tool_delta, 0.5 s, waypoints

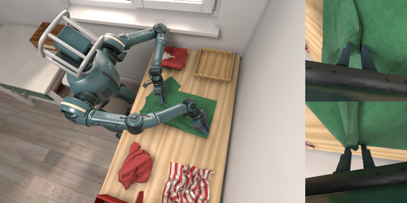R 168 1017 278, 46 75 -48, 35 34 87, 24. L -83 1016 482, 10 82 -57, 15 55 82, 24. Base. Camera 1045, -13 89 43, 99 14 0

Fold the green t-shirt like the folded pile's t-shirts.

R499502498500500500500 L503491505500499499500 B500500500
